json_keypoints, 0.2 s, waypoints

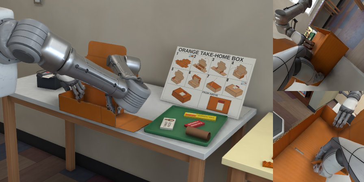R 635 -147 786, 4 -22 -98, -2 98 -22, 0, tips 17 42 133, 24 56 131, 6 58 130, -12 123 130. L 636 109 793, 32 -18 -93, 9 98 -16, 8, tips 17 -41 135, 25 -65 134, 6 -65 134, -12 -65 128. Base. Camera -625 -1091 1394, 79 53 -31, 57 -82 4
{"right": {"points": [629.9, -120.6, 902.7, 635.1, -156.4, 787.9, 634.7, -136.9, 783.5], "thumb": [17.4, 42.4, 132.6], "index": [23.9, 56.5, 131.2], "middle": [5.6, 57.6, 130.3], "ring": [-11.9, 123.0, 129.6]}, "left": {"points": [597.4, 130.4, 904.7, 636.9, 122.9, 790.8, 634.5, 95.5, 795.2], "thumb": [17.0, -41.3, 134.6], "index": [25.1, -65.5, 133.9], "middle": [6.4, -65.3, 134.0], "ring": [-11.7, -65.0, 127.9]}, "base": [0.0, 0.0, 0.000]}

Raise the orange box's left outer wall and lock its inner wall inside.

{"right": {"points": [631.5, -117.4, 885.3, 632.0, -161.1, 773.1, 631.4, -141.9, 767.4], "thumb": [20.9, 60.7, 124.3], "index": [23.2, 51.9, 129.2], "middle": [5.7, 48.0, 125.3], "ring": [-9.9, 113.0, 133.4]}, "left": {"points": [599.3, 118.1, 906.0, 636.7, 122.8, 791.2, 635.4, 94.5, 793.1], "thumb": [17.0, -42.2, 134.5], "index": [26.0, -66.8, 133.9], "middle": [6.4, -67.2, 134.0], "ring": [-11.7, -66.8, 127.9]}, "base": [0.0, 0.1, 0.001]}
